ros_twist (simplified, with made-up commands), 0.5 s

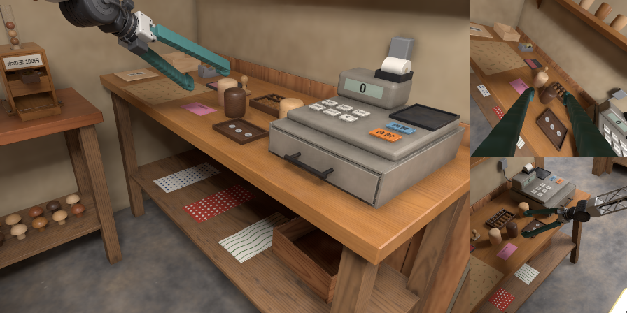R 923 216 1006, 81 21 -54, 49 -76 43, 108. Camera 353 -668 1282, 54 70 -47, 79 -61 0

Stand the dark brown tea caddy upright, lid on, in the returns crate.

twist: {linear: {x: 0.084, y: -0.001, z: -0.061}, angular: {x: 0.80, y: 0.16, z: -0.55}}
gripper: {position: 0.108}
